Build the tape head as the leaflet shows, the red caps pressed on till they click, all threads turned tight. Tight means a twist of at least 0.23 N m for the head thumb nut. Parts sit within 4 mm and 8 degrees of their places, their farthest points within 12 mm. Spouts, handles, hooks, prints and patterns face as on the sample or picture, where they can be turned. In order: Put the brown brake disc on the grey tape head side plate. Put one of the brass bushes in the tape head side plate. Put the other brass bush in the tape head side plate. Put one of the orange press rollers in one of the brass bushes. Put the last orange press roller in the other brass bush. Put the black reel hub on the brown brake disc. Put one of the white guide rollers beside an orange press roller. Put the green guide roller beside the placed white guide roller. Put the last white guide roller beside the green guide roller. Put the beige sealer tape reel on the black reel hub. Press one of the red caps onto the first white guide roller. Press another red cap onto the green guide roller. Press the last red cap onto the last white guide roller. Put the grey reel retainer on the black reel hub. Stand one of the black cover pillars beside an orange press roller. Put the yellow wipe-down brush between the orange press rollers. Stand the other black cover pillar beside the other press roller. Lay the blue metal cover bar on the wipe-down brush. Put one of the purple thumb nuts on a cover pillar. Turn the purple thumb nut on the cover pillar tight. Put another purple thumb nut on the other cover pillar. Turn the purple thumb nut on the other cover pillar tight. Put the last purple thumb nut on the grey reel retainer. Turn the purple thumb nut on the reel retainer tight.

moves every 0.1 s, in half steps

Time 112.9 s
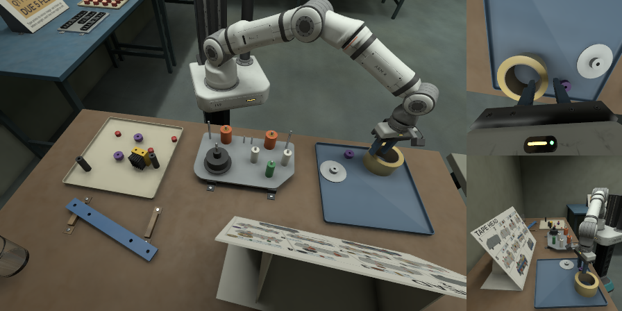C553 R628659373500600499401500486036e557574427

R500498500
hold
hold
hold
R498510501
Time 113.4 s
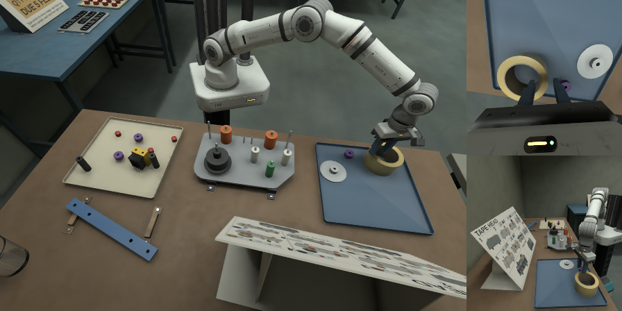C553 R628659373500600499401500486036e556574427

R500522502
R500532502502500500500
R500534500
R498528500
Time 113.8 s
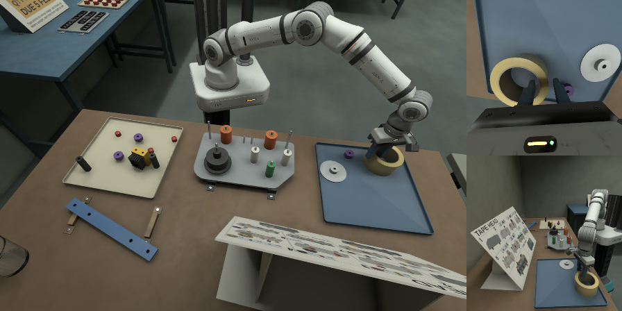C553 R628666373500600500401500486036e557576426

R500520502
hold
R500502500
R500500498500500500464
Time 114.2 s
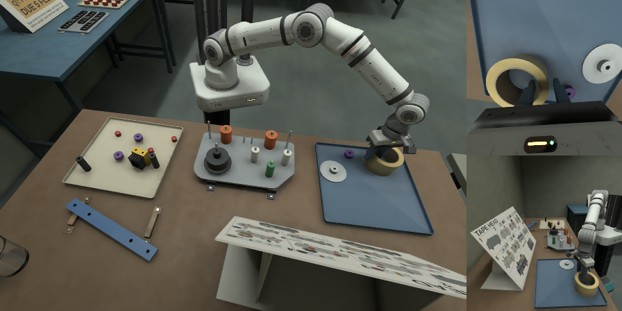C553 R627668374500600500401500486036e558577426

hold
R500498500
hold
hold
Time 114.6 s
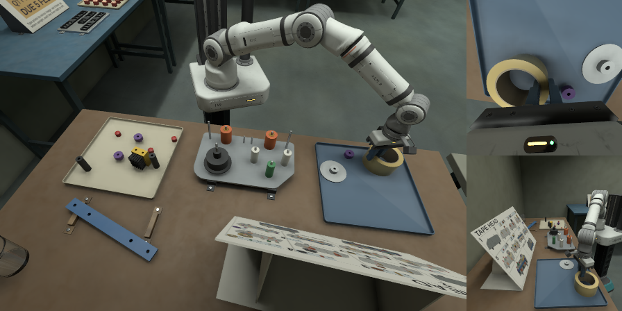C553 R627668374500600500401500486016e558578426

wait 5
R500498502
hold
hold
hold
R500482500
R496462499
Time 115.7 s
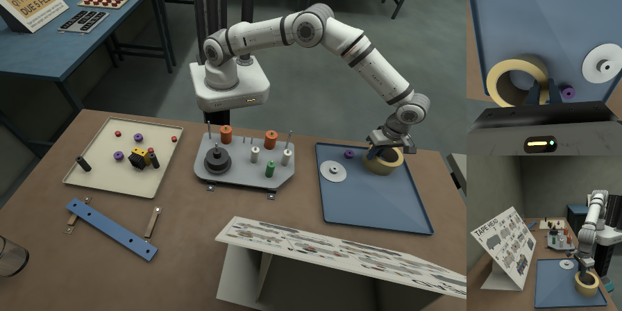C553 R628667374499600500401499486016e558577426

R480440499
R459432499
R433434497
R411446495500502500500
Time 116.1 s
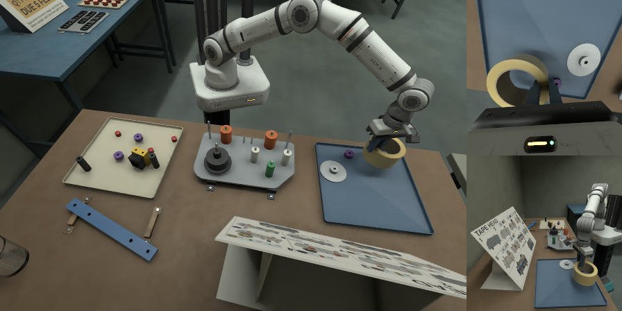C553 R622655373500600500401500486016e551566428

R397456494
R392464495500502500500
R392470495
R392472495500502500500
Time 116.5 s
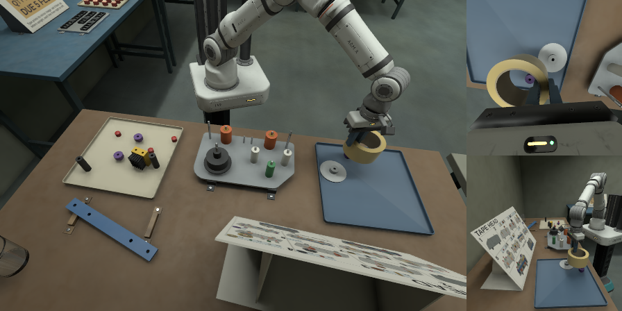C553 R597646372500600500401500487016e536550431

R392472495
R392472495
R393472493500502502500
R393474493
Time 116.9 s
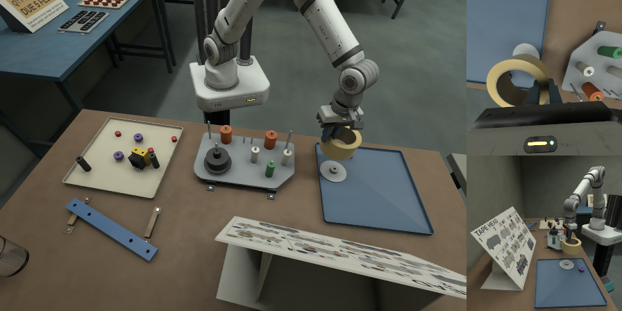C553 R574641371500600499401500488016e522540436

R392474495502502500500
R392472495502502500500
R393472493
R393472493500502500500
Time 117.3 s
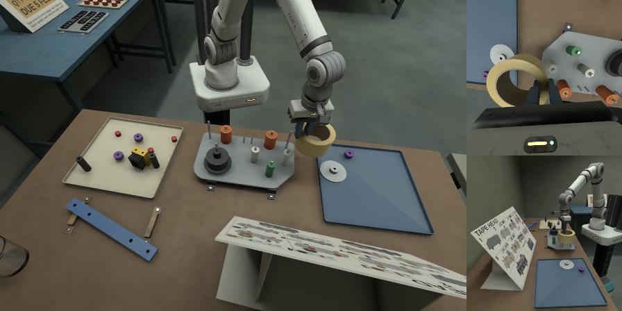C553 R551635370500600500401500489016e510534440

R392474495
R390474495500502502500
R392472495500502502500
R393472493
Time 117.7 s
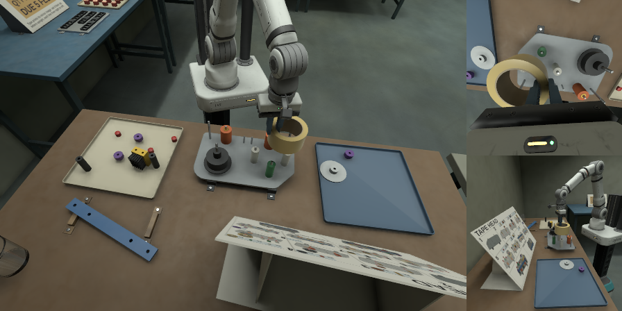C553 R528630369500600500400500491016e499529446

R393472493500502500500
R391474493500504500500
R392474495
R392474495
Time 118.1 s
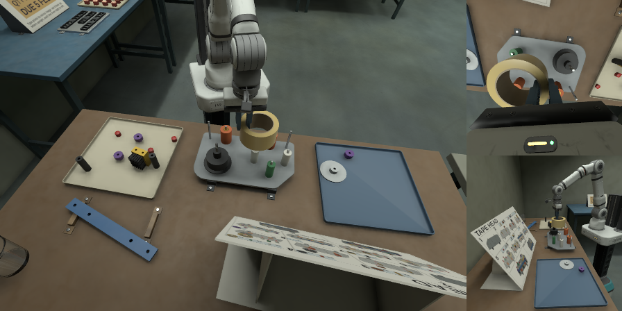C553 R505625368500600500400500493016e491527451

R391476493500502502500
R391484493
R397504494
R411530495500502500500
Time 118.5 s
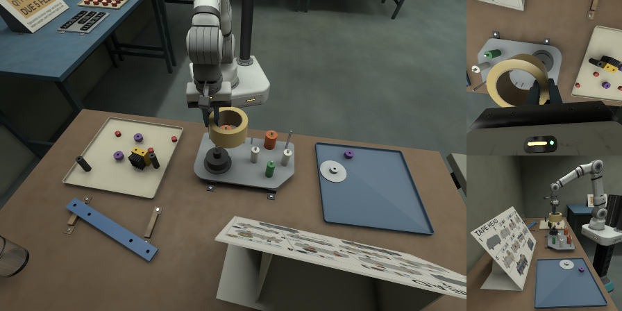C553 R482622367500600500400500494016e486527452

R446564495
R481586495
R500584498
R504568501
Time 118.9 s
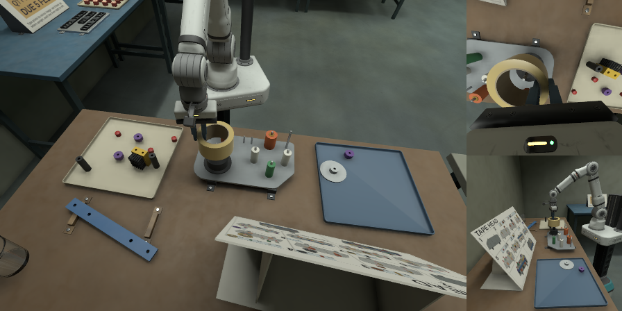C553 R475638366499600500400499494016e483529444

R501546502500500500500
R500528502
R500512500
R500502500
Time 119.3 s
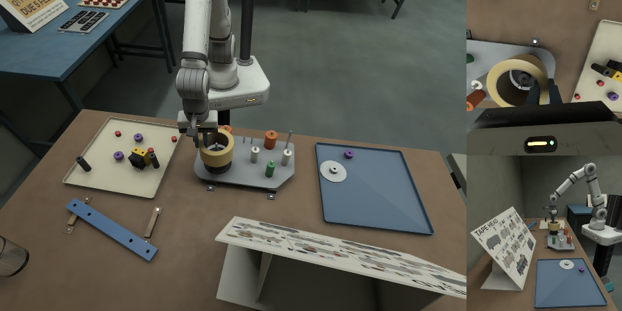C553 R475645367499600500400499494016e483531440

hold
hold
R502508500
R502516500
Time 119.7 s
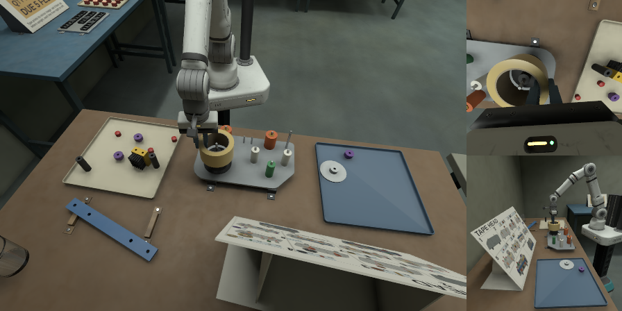C553 R475646367499600500400499494016e483531440

R500516500
R500512502
R500510502
R500508500
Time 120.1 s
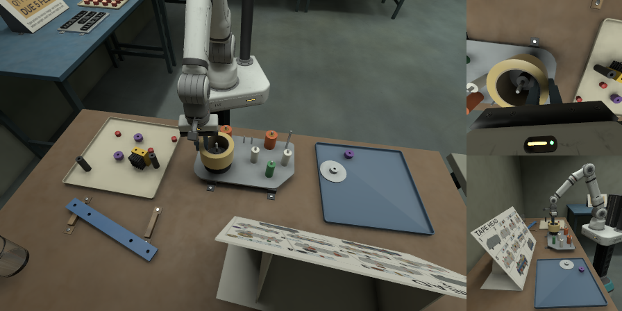C553 R475649367499600500400499494016e482532438

R500506500
hold
hold
hold
R500504500
